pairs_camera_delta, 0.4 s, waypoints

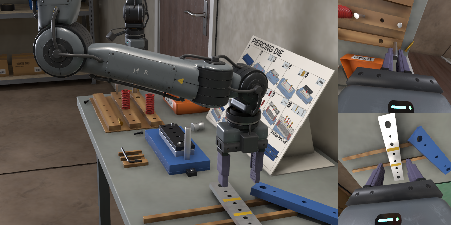R 148 137 1082, -1 93 36, 97 -9 25, 61. L -121 -145 1803, -2 94 35, -30 -34 89, 15. Base. Camera 605, 1 -94 -35

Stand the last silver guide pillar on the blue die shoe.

L: position x=+5 y=-53 z=-31 grip=-15 | base forward=+0 left=+0 turn_left=+0.0
